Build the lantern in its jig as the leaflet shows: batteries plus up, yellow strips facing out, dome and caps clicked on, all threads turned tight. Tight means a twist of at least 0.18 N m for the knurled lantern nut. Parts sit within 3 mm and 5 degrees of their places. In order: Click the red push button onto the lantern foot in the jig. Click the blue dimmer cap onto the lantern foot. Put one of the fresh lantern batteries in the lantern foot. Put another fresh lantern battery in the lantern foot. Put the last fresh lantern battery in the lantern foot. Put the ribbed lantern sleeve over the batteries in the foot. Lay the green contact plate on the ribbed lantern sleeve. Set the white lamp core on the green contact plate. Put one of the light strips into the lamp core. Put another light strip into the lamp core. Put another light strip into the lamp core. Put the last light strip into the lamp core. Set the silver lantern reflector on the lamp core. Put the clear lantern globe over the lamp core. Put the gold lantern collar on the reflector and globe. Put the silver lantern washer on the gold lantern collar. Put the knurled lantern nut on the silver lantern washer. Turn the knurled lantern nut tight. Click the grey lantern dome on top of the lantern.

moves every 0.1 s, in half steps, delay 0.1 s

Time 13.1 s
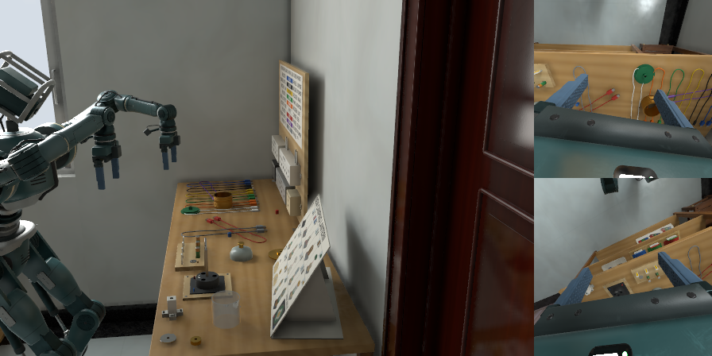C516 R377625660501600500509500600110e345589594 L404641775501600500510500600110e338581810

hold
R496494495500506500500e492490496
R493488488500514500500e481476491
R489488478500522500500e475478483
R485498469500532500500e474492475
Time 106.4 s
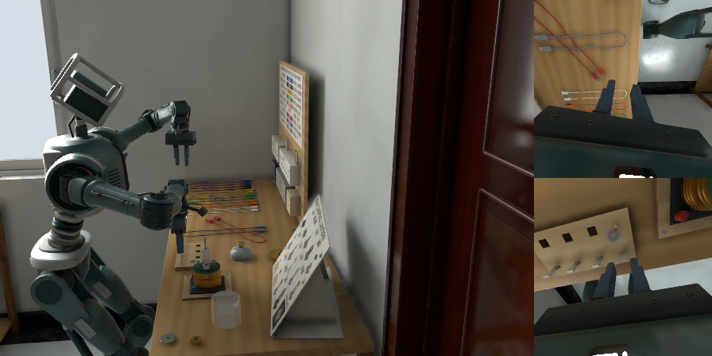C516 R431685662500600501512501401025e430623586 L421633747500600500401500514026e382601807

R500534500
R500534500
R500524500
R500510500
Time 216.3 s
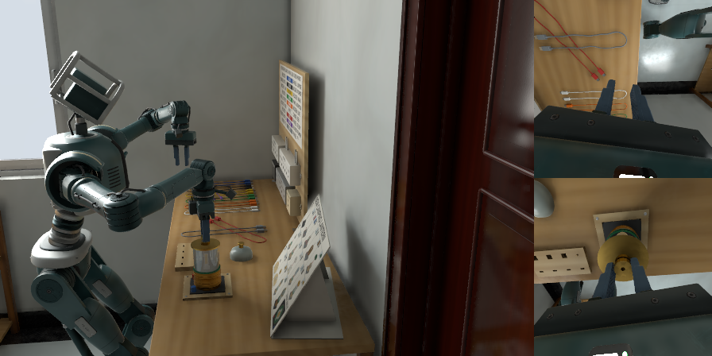C516 R458660626500600500506500400027e414615565 L421633747500600500401500514026e382600807

R499500498500580500500
R500500500498552501500
R500502500498540501500
R499500498500538500500
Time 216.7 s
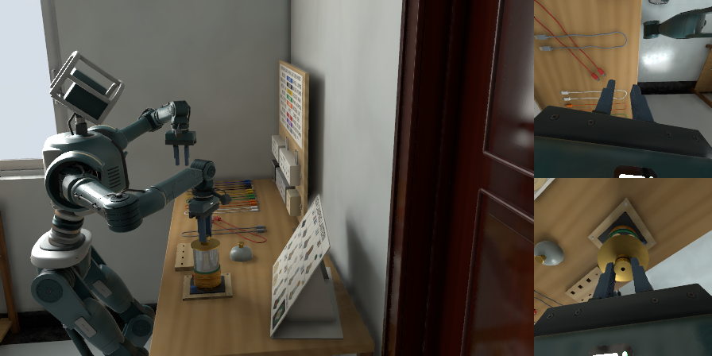C516 R458660626500600500456500410027e414615565 L421633747500600500401500514026e382600807

R499500498500536500500
R500500500500540500500e499494498
R500500500499568498500
R500500500499596498500
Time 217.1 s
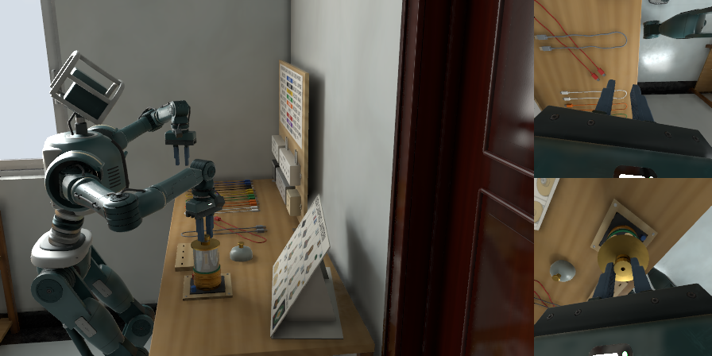C516 R458660626501600500429501430027e413615565 L421633747500600500401500514026e382600807

R500500500500608500500
R500500500500610500500
R500500500500610500500e500494500 Le500502500
R500500500500602500510
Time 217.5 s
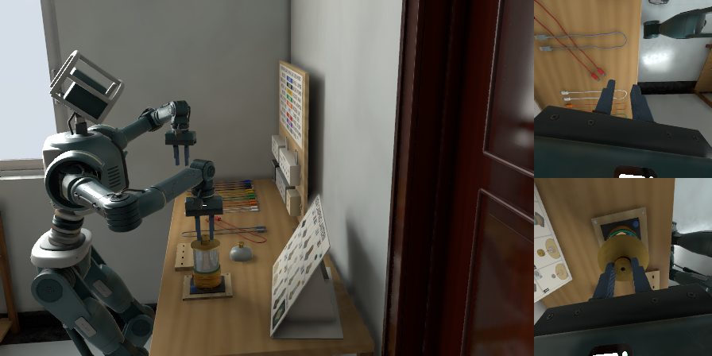C516 R458660626501600500400501504027e414615565 L421633747500600500401500514026e382600807

R500500500500564500509
R500502500500524500500
hold
R500500500500492500500
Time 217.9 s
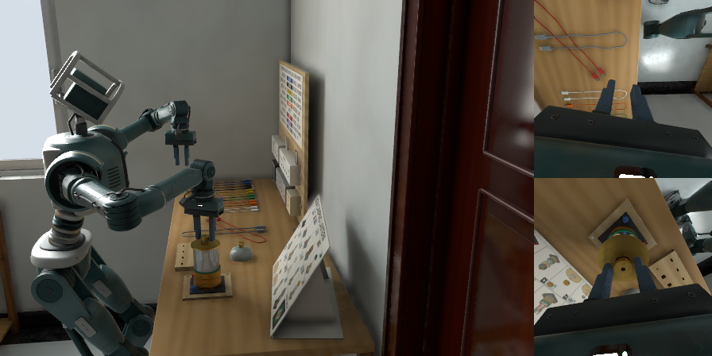C516 R458660626501600500406501533036e413615565 L421633747500600500401500514026e382600807

R500498500500452500500
R500500500500412500500
R500500500500394500500
R500500500500390500500
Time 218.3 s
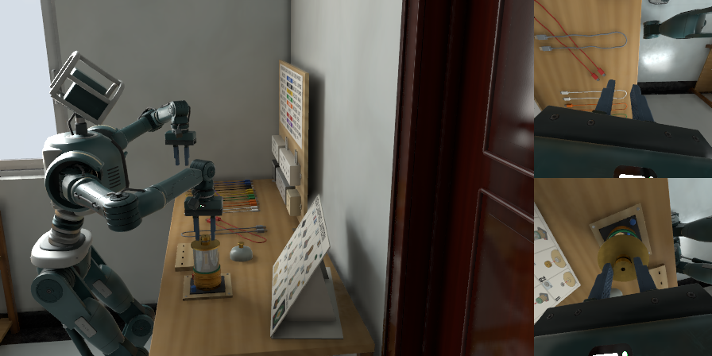C516 R458660626501600500405501469036e413615565 L421633747500600500401500514026e382600807

R500500500500388500500e499498498
R500500500500388500500
R500500500500390500500
R500500500500390500500
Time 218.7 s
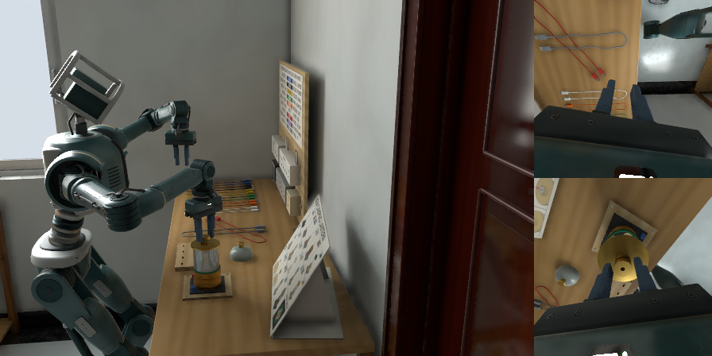C516 R458660626501600500450500413036e414615565 L421633747500600500401500514026e382600807

R500500500500390500500
R500500500500390500500e499496498
R500500500500388500500
R500500500500388500500
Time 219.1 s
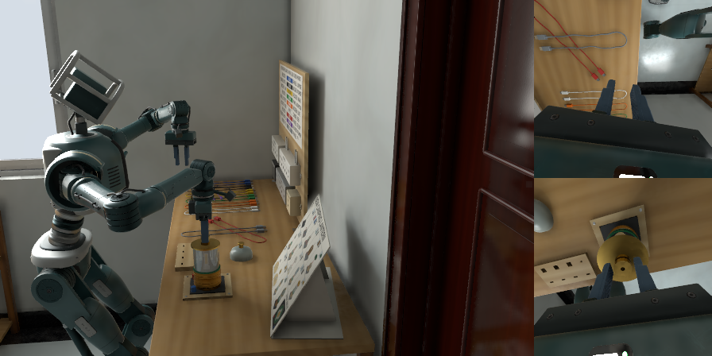C516 R458660626501600500541500409036e414615565 L421633747500600500401500514026e382600807

R500502500501390502500
R500500500501390502500
R500498500500390500500
R500500500500390500500e499494498 Le500502500
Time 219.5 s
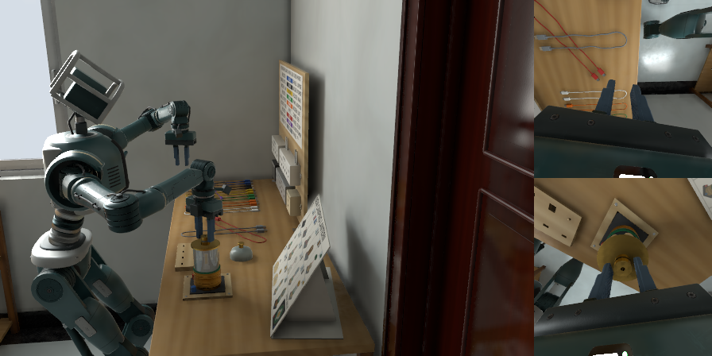C516 R458660626500600500591500459036e414616565 L421633747500600500401500514026e382600807

R500500500500388500500
R500498500500388500500
R500500500500390500500
R500502500501390502500
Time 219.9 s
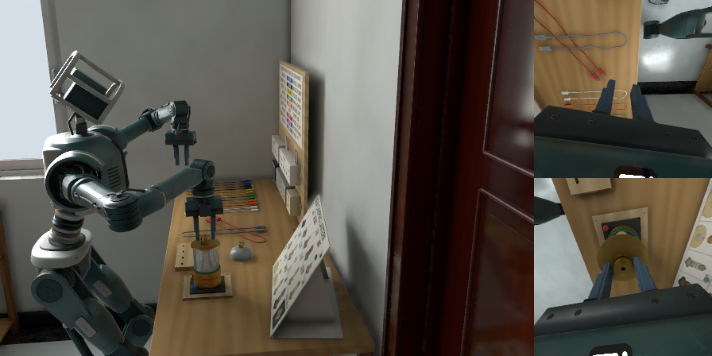C516 R458660626501600500591499540036e414615565 L421633747500600500401500514026e382600807

R500500500501390502500
R500500500500390500500
R500500500500390500500e498496497
R500500500500388500500
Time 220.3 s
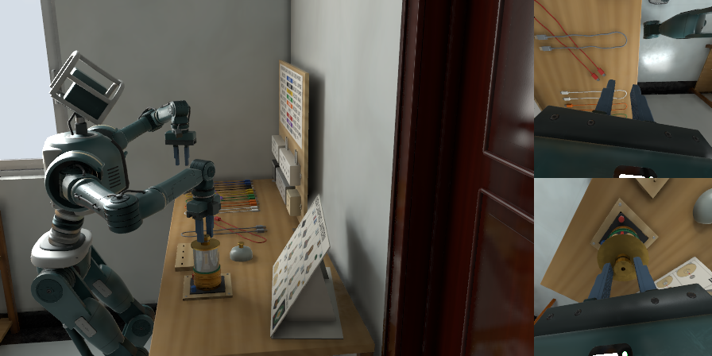C516 R458660626500600500532500595036e414616565 L421633747500600500401500514026e382600807

R500500500500388500500
R500500500500390500500
R500500500500390500500
R500500500501398502500
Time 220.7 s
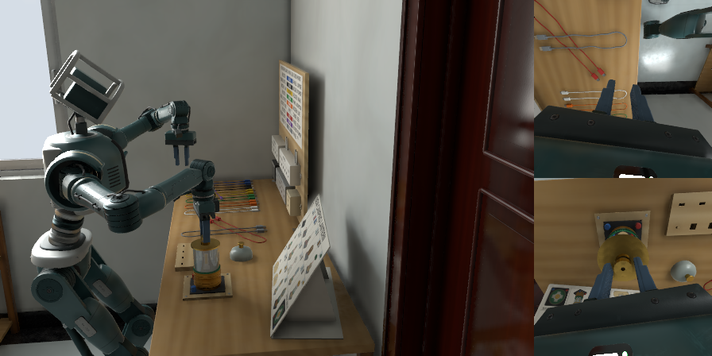C516 R458660626501600500451500587036e414616565 L421633747500600500401500514026e382600807

R500500500501436502500
R500500500500476500500
hold
R500500500500500500488
